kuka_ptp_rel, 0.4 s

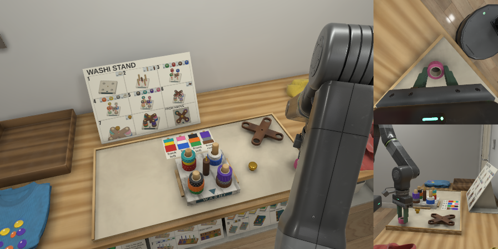R joints 32 45 87 0 47 -82, 453 -320 41, 0 0 -100, -77 64 0, 39. Torso joints 428. Base. Camera 19 176 741, 72 -16 -68, -25 -97 -3

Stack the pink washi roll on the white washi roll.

PTP_REL {A1 -7.18, A2 -6.85, A3 1.49, A4 0.00, A5 5.35, A6 7.20}
GRIP(34.5)
